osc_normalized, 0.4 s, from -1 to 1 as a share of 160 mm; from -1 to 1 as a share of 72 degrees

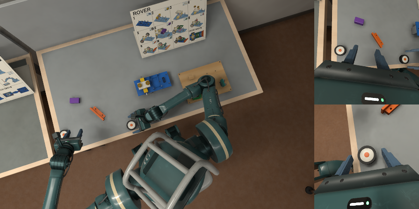R 312 69 832, 12 66 -74, 98 -19 -1, 84. L 402 332 973, 56 -25 -79, -41 -91 0, 50. Base. Camera 167 -7 2008, 15 -9 -99, -49 -87 0

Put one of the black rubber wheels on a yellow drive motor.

[0.000, 0.019, -0.080, 0.000, 0.000, 0.000, -0.53, 0.000, 0.000, 0.000, 0.000, 0.000, 0.000, 0.09, 0.000, 0.000, 0.000]
